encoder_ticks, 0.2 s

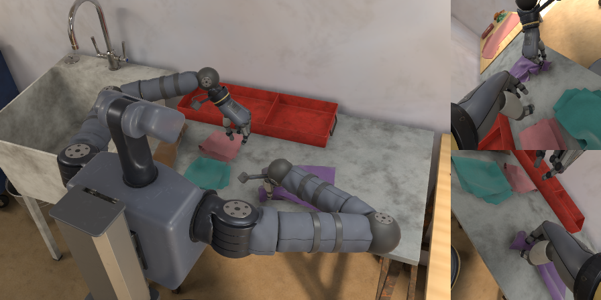R joints 73 62 -89 134 50 -60 47, 416 -150 29, -4 -2 -100, 83 55 -4, 0, tips 16 39 123, 16 55 124, 7 45 63, -10 43 56, -22 42 51. L joints 82 29 -76 92 103 -68 -33, 510 6 128, 0 0 -100, 4 100 0, 14, tips 15 -26 124, 15 -67 125, 7 -44 75, -10 -40 66, -21 -39 60. Torso joints 606. Base. Camera -476 -555 1141, 62 38 -68, 48 -88 -6
2874,2753,1041,3578,2616,1368,2582,0,16,39,123,16,55,124,7,45,63,-10,43,56,-22,42,51,2984,2381,1178,3095,3220,1272,1675,14,15,-26,124,15,-67,125,7,-44,75,-10,-40,66,-21,-39,60,606,0,0,2048

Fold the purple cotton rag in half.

2862,2702,1049,3588,2566,1301,2682,0,16,47,121,18,47,121,7,44,63,-11,43,56,-21,41,51,2984,2381,1178,3095,3220,1272,1675,14,15,-27,124,15,-68,125,6,-44,75,-10,-40,67,-21,-39,59,606,0,0,2048
